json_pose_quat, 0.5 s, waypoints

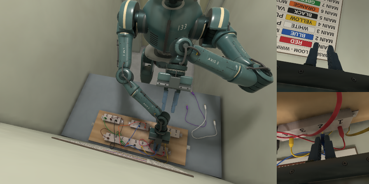R 630 59 68, 67 -1 -74, 1 100 -1, 10. L 511 58 450, 82 0 -57, 0 100 1, 22. Base. Camera 676 18 906, -41 -16 -90, -24 97 -6
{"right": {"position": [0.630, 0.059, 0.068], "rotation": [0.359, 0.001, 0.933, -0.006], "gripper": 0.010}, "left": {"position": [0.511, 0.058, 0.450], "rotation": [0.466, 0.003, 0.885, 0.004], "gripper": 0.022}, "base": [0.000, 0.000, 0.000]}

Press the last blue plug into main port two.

{"right": {"position": [0.630, 0.058, 0.056], "rotation": [0.350, 0.001, 0.937, -0.005], "gripper": 0.000}}
